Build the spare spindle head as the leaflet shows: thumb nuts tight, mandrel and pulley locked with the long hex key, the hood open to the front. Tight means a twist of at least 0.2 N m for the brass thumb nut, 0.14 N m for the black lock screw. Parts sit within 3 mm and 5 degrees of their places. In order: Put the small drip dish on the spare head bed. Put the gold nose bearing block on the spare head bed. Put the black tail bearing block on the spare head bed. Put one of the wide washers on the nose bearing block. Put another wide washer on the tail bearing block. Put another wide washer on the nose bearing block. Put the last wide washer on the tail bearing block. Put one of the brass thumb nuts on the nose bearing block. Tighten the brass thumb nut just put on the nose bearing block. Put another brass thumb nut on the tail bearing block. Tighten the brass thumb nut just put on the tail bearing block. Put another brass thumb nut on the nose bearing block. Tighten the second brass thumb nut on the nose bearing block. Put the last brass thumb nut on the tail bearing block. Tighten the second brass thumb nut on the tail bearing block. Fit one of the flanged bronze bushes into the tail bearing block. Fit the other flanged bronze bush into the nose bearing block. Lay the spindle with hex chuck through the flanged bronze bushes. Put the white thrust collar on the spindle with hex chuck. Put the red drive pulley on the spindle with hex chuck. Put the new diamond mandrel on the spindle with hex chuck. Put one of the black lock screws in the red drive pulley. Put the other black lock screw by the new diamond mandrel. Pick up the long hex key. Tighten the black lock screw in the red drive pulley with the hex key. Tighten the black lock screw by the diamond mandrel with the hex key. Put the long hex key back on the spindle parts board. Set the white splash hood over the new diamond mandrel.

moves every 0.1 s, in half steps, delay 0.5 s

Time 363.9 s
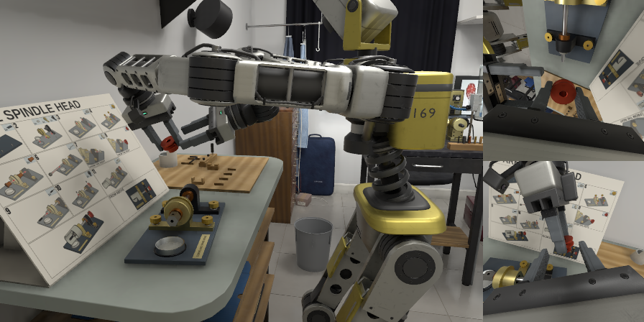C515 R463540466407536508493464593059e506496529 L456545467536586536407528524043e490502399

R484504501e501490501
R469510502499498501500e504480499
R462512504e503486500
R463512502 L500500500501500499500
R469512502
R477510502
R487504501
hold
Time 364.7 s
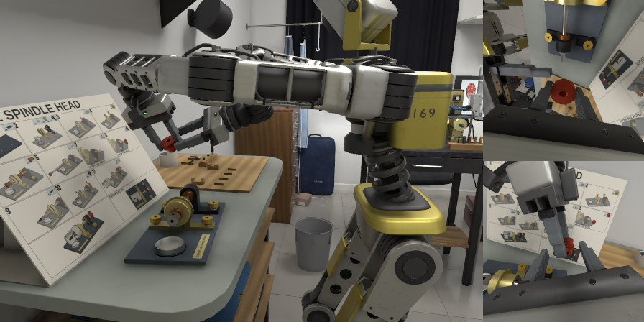C515 R458542466407536507493464593059e506494529 L456545467536586536407528524043e490502399

hold
R501500499500500500460
R501500499500500500460
R500500500500500500460
R500500500500500500490
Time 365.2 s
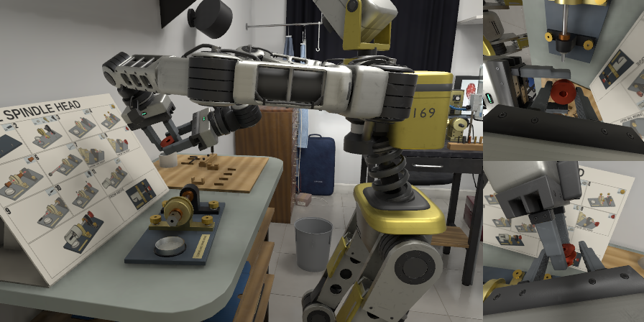C515 R452544466407536507493464593059e506495529 L456545467536586537407529524043e490503399

R500500500500500500490
R500500500500500500490
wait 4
L500500500500500500512
hold
hold
hold
L494488494
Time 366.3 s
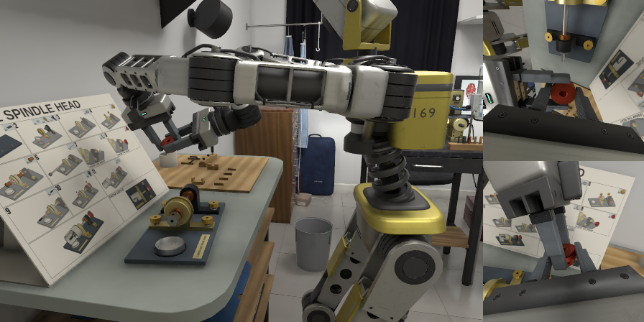C515 R452544466407536506493464593042e506495529 L456545467536586537407529524043e490503399

L485466484
R504506504490506493500 L485462464503498503500
R508518511473518478500 L495484435508494509500
R510528516459528467500 L504516412514490512500
R512534516454532461500 L514538405517490512500
R515536519451536458500e502532528 L521550410517490512500
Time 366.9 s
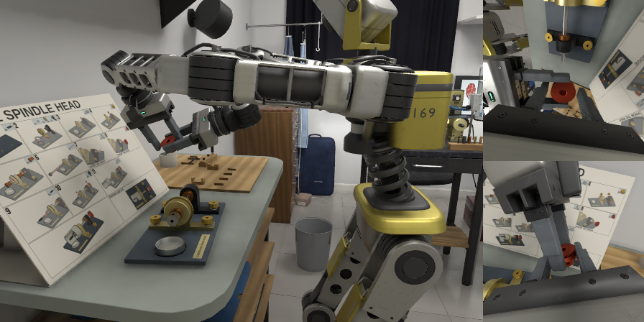C515 R452544466407536506493464593042e506495529 L455545467536586537407529524055e490502399

R517536520451540458500e504530527 L524552410515490513500
R518534519454544458500 L523552408515490513487
R518534519457546458500 L521552407515490513500
R517532517464548460500 L521552410515490513500
R517530517471546461500 L523550411515490510500
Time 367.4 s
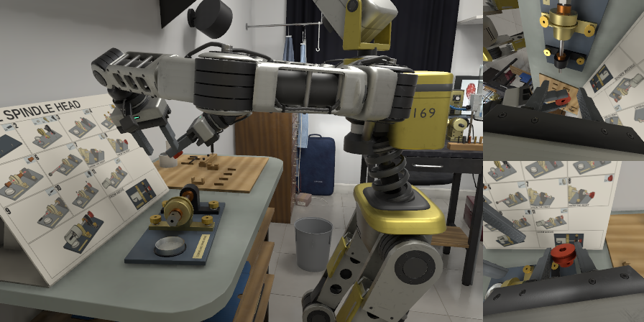C515 R455550470421561510508494600042e506500534 L455545447526584548404519520055e495503378

R518528516475548463500 L518548427514492509500
R520528517478552460500 L509546455508494506500
R520528517482556459500 L505534482
R518528519487558457500 L500518494
R520528517491560456500
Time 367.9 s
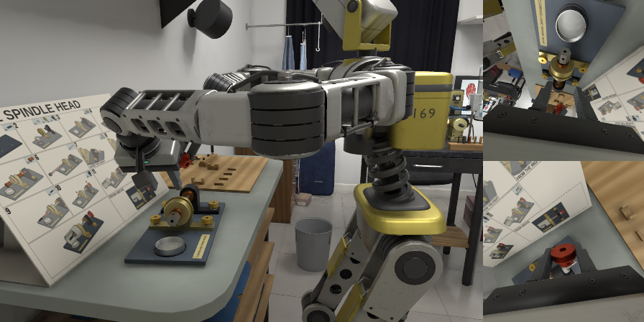C515 R459559475454588507551520584042e507509539 L461559423511578561401504512042e514512351

R521526519495560455500
R522526517501560455500
R521524516501560455500
R515526504502548462500
R507534487502530476500
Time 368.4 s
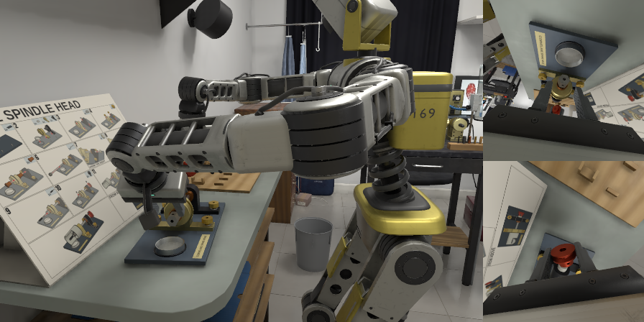C515 R464566479489599504587508549042e507516538 L463567414506575566400500509042e523516344

R502528479502514490500
R502514487
hold
R499500501
R497500500500500500500
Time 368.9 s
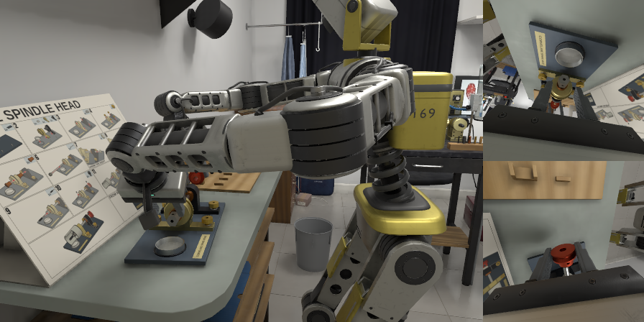C515 R469574482532595497595468496042e506522532 L463567414506575565400500509042e523516344

hold
hold
hold
hold
hold
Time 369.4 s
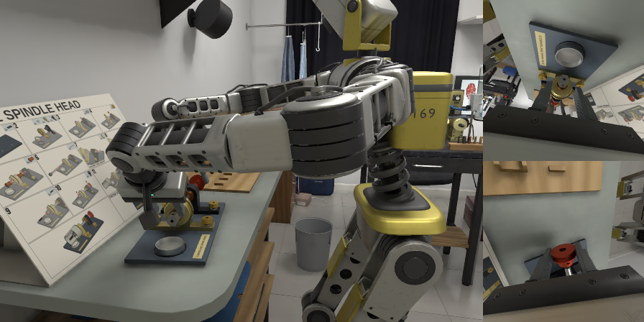C515 R470577480534594496594466492042e506524529 L463567414506575565400500509042e523516344

L501512510
L503526520e490502507
L504534527e489504508
L502530525
L502524523
L501518516
hold
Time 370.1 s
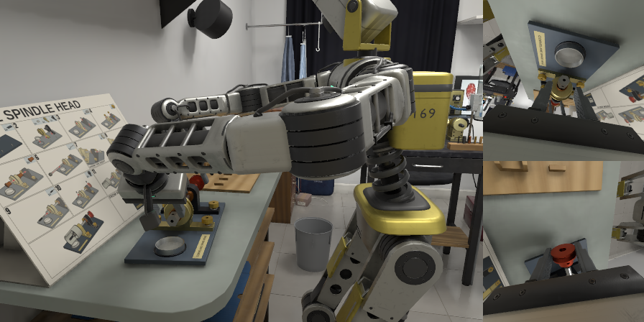C515 R469577480534594496594466492042e506524528 L463569415506575565400500509042e523516344

L500502503
L500500500
L500500500500500500477
hold
hold
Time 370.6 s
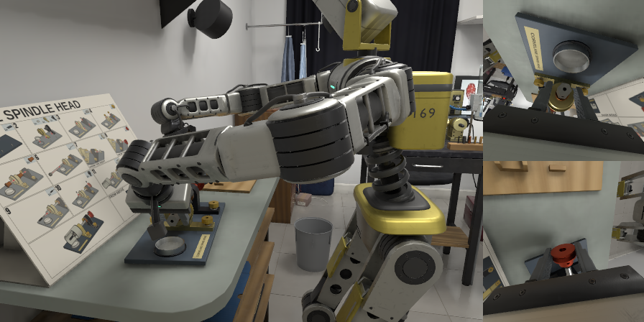C515 R469577480534594496594466492042e506524528 L464576421506575565400500509042e520518347

hold
hold
L500500500500500500490
L501500501
L501500507
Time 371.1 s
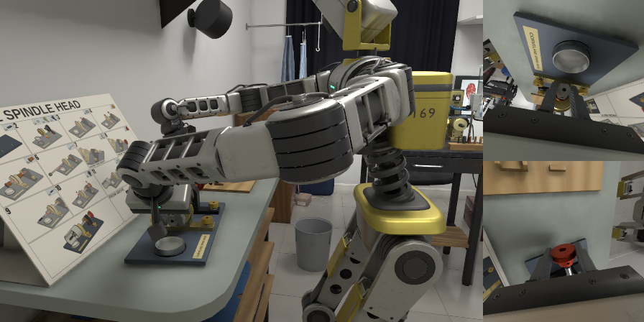C515 R469577480534594496594465492042e506524528 L464576421506575566400500509025e520518347

L503500509
hold
hold
L501500501
hold
L500500500
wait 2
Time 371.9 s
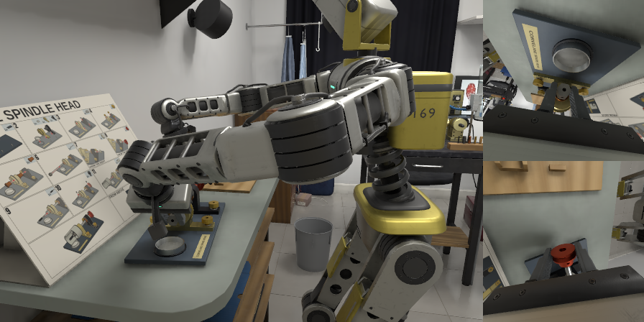C515 R469577480534594496594466492042e506524528 L464576422506575566400500509025e519518347

R500500497
R500500494
R499500490501498501500
R499498490
R499498493
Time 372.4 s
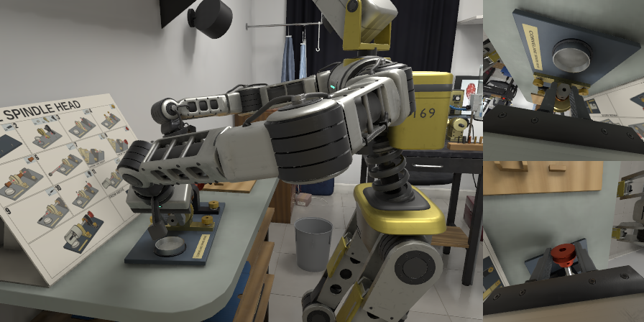C515 R469577480534594496594466492042e506524528 L464576422506575566400500509025e519518347

R499500496
R500500494
R500500494
R500500492
R500500489
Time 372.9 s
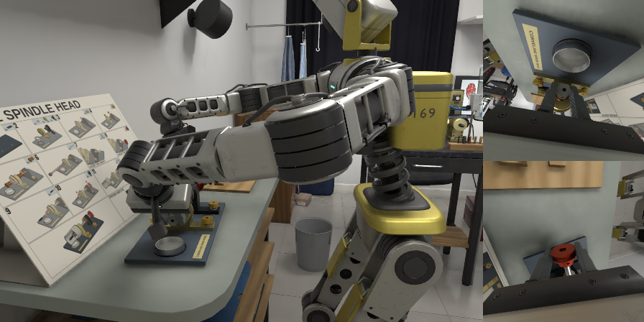C515 R469577478534594497594466493042e505524527 L464576422506575566400500509025e519518347

R500500489
R499500490
R499500490
R500500489
R500500489
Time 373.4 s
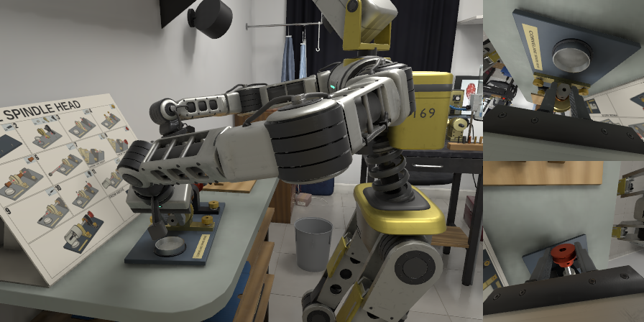C515 R469577476534594497594466492042e505524525 L464576422506575565400500509025e519518347

R500500489
R499500490
R500500489
R500500489
R500500489
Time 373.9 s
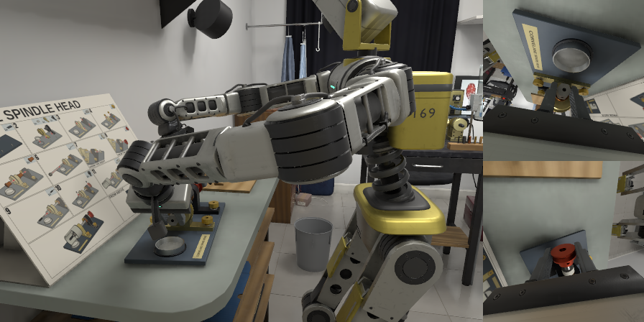C515 R469577473534594497594466493042e505524522 L464576422506575566400500509025e519518347

R499500490
hold
hold
R501500499500500500511 L501500501500500500512
hold
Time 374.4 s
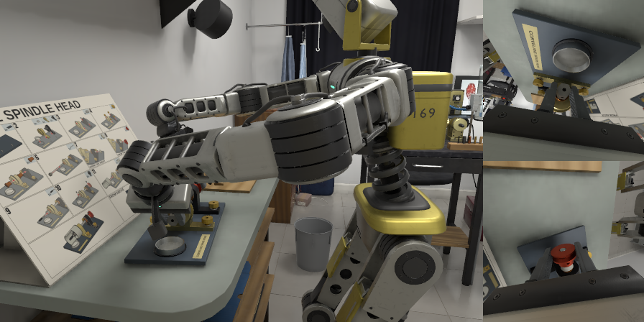C515 R469577470534594497594466492042e505523520 L464576422506575566400500509025e519518347

hold
hold
R499500501 L499498499
R491482503 L500484492
R483456508 L500462483499500501500
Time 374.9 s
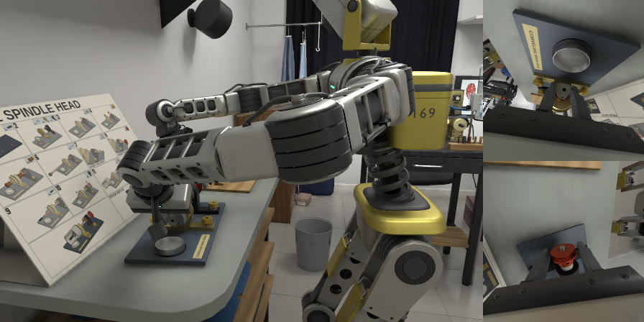C515 R469577469534594497594466492053e504523518 L464576422506575566400500509027e519518347

R485452542511498503500 L512448469489510511500
R494470586524494505500e499454548 L529446455476524524500
R500486617531492506500e502442568 L539452448464534532500
R504492625532492508500e507446568 L542460445460538533500e537470475
R504496625532492508500e512450564 L543464444458540532500
R504498625534492506475e516454557 L545464443457542530500
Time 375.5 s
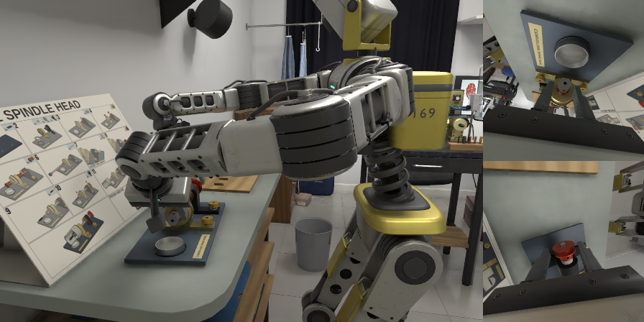C515 R466571471534594498594466492053e504521517 L464571419505576565400499509037e521517346

R504496625535490508500 L545464443456544526500
R504494625534490509500e518464550 L543462444454544522500
R504494625532492508500e522464548 L539466451459540518500
R505494623532492508500 L530472462469532514500
R504494622534490509500 L519484476480520508500
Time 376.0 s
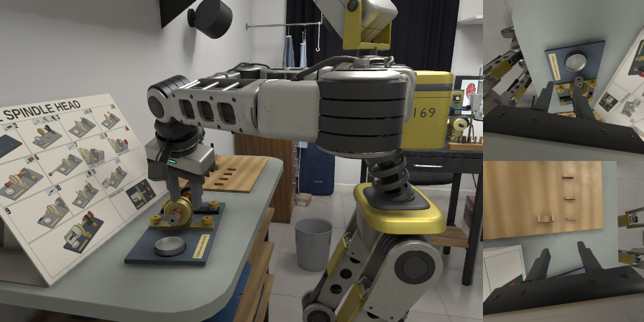C515 R467568502527593527596475491053e505508533 L475559405497594535412481544037e530510340

R504492622534490509500
R502492623534490509500
R502492620534492509500
R502492620534492509500
R502492620532490508500
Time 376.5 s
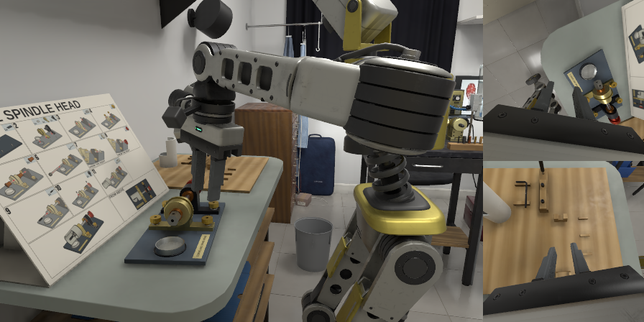C515 R468567532518583553598484492028e511499547 L484551393486599505435487575037e538508336

R504492619532490508500e530508543
R504490616531490509500e535526550
R501502593524492507500e528532540
R500516564515496504500e518530524
R500518531e507522510
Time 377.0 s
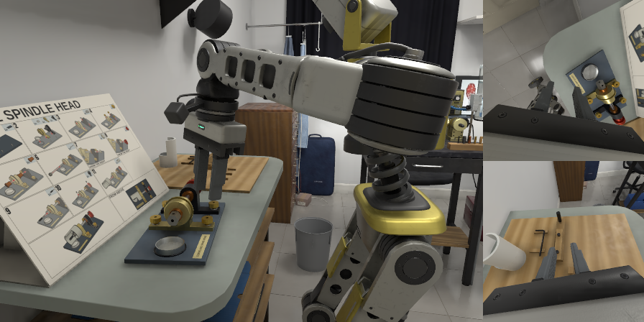C515 R469564568505561579600495498028e518496559 L485550392485599502438489578037e539508336

R500508511e506508506
L500498500
hold
hold
hold
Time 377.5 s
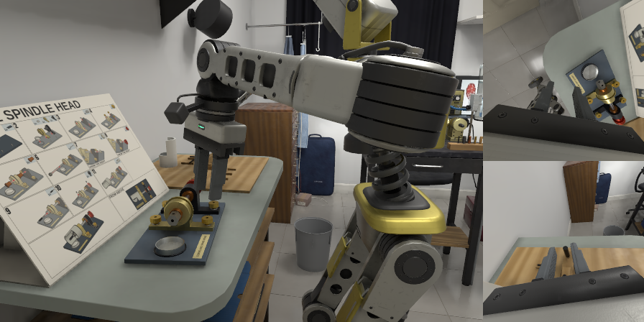C515 R470565592497543590600500504028e525502569 L485550392485599502438489578037e539507336

hold
R500518508
R500534517e500526503
R500542523e504536507
R500540523e503536506
R500530520e501520501
R498520513
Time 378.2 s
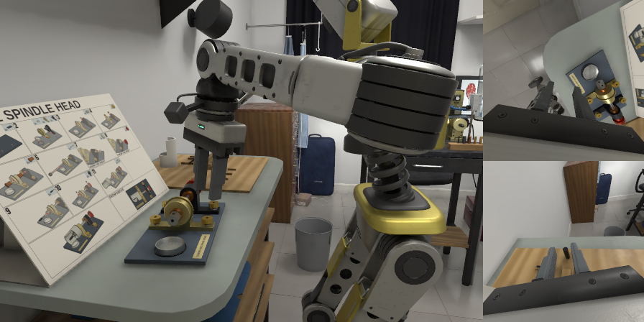C515 R470566592496543590600500504028e526503570 L485550392485599502438489578037e539507336

R500510506
hold
hold
R500500500500500500472
hold
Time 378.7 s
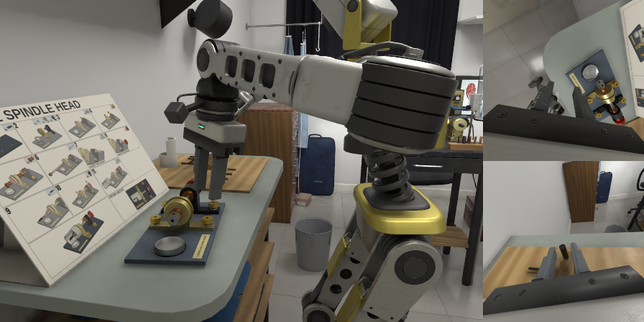C515 R469575597497543590600500504028e526510570 L485550392485599502438489578037e539507336

hold
hold
hold
hold
hold
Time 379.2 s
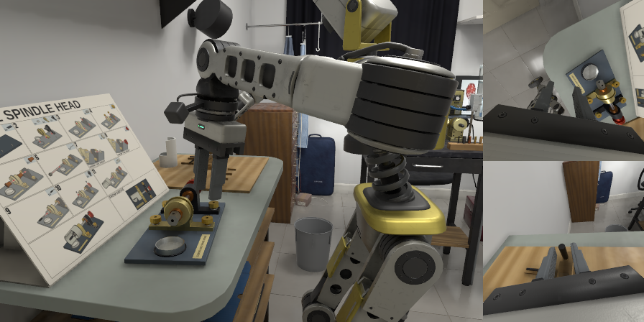C515 R469576599496543590600500504020e526511570 L485550392485599502438489578037e539507336

hold
R499468499
R506438494
R534434469
R566454442
R582476426
R585492426
R569500439
R549502458e499498499
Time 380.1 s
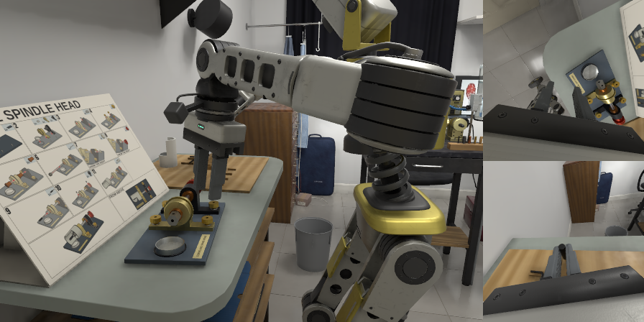C515 R470570598496543590600500504011e528507572 L485550392485599502438489578037e539507336

R524502479
R507500493
hold
hold
hold
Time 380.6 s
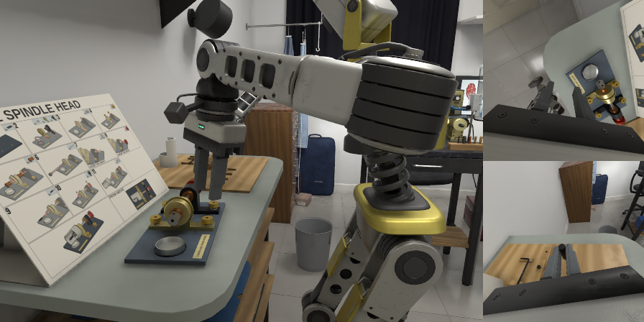C515 R487564582496543590600500505011e534504577 L485550392485599502438489578037e539507336

hold
B500500506
B500500516
B500500529
L501500499 B500500540
R499500499 B500500550
L501500499 B500500559
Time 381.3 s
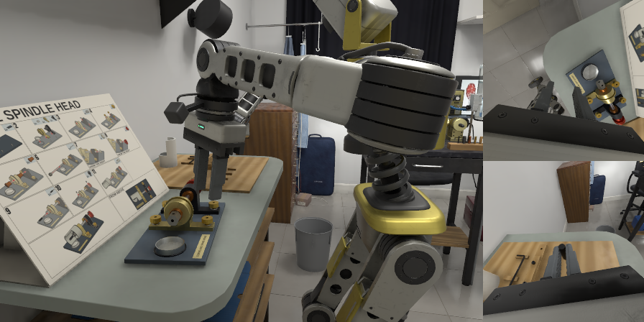C515 R491564578497543590600500504011e533503576 L485550392485599502438489578037e539507336

R499500499500498500500 B500500566
R500498497 B500500572
L501500499 B500500577
B500500579
R500500500 B500500579
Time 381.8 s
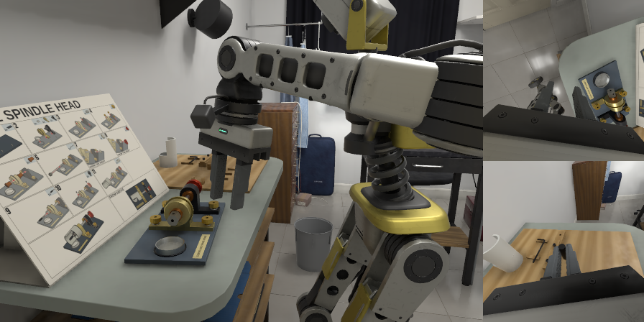C515 R476564564484543589598500517011e520503569 L496550379485599500428489568037e554507332

B500500578
B500500575
R500500500 B500500570
B500500563
B500500555
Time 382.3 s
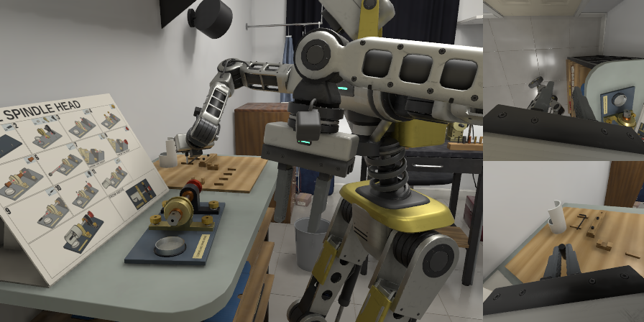C515 R451564530460543581590500545011e493503548 L521550358486599496412489546037e589508329

B500500545
R500500503 L497500500 B500500534
B500500523
B500500512
R500500503 L499500501
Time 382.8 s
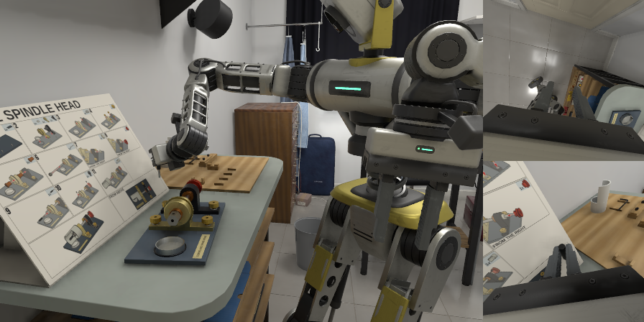C515 R437564494440543568575500566011e473503521 L550550345487599493403489522037e624508335

hold
hold
hold
R509498472510490479500
R518494444520480458500
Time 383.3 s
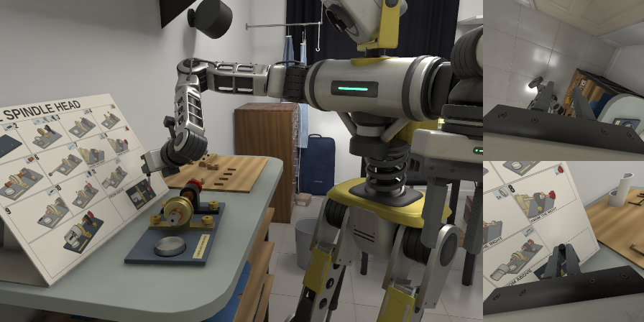C515 R435564480434543562568500573011e466503508 L561550343488599491401489512037e638507341

R524492424526472447500
R527492418529468441500
R528490414529466438500
R530490413528464437500e508470428
R530492413526462438500e514464425
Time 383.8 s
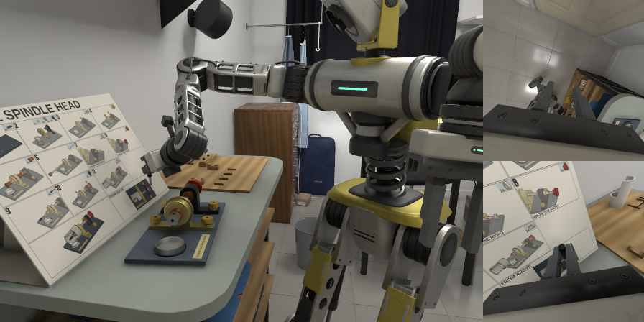C515 R436564479435545561566494575011e466503507 L560550343488599491401489512037e638507340

R530490416525460440500
R525490423519460445500
R524492430515462449500
R525492425514458448500e518488447
R528490420515454444500e524486438
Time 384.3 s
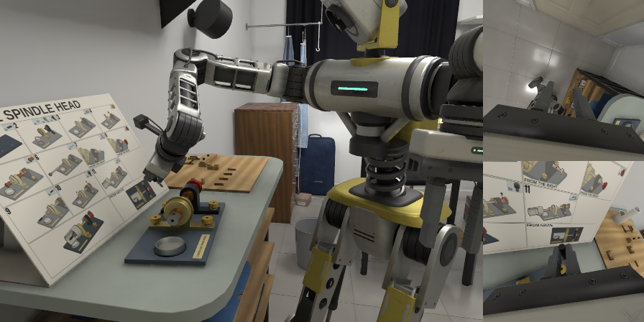C515 R443561455449564558520444580011e467497491 L560550343488599491401489512037e638507340

R528488414512450444500e524498438
R530490413509448444500
R528492414508446445500
R530494416505444445500
R531510420502444448500
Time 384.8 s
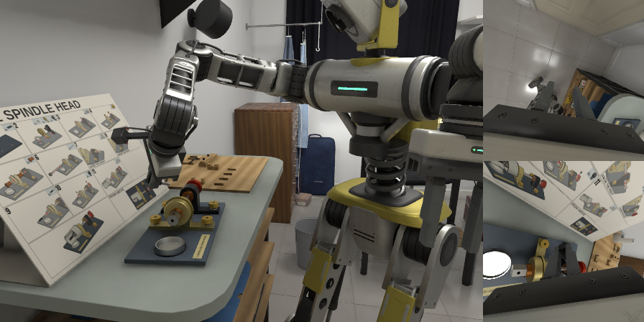C515 R451559434464577553460436566011e471494475 L560550343488599491401489512037e638507340

R528530431501448452500
R518560461502466467500
R509580492502484484500
R503578509500494494500
R501558510
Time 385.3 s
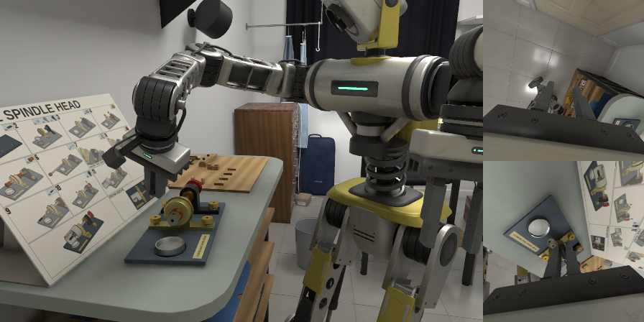C515 R459557411483587546410467529011e478497458 L560550343488599491401489512037e638507340

R500532506
hold
hold
hold
hold
